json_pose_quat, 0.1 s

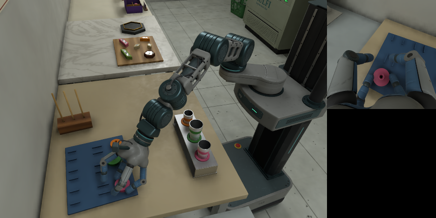R 803 239 45, 62 26 -74, -21 -86 -47, 66, tips 0 -41 156, 40 0 156, 0 44 157, -44 0 157. Base. Camera 816 672 735, -27 -70 -67, -94 34 2
{"arm": {"position": [0.803, 0.239, 0.045], "rotation": [0.199, -0.916, 0.181, -0.297], "gripper": 0.066, "thumb": [0.000, -0.041, 0.156], "index": [0.040, 0.000, 0.156], "middle": [0.000, 0.044, 0.157], "ring": [-0.044, 0.000, 0.157]}, "base": [0.000, 0.000, 0.000]}

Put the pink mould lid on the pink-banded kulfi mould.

{"arm": {"position": [0.804, 0.239, 0.045], "gripper": 0.070, "thumb": [0.000, -0.044, 0.158], "index": [0.044, 0.000, 0.158], "middle": [0.000, 0.045, 0.158], "ring": [-0.045, 0.000, 0.157]}}
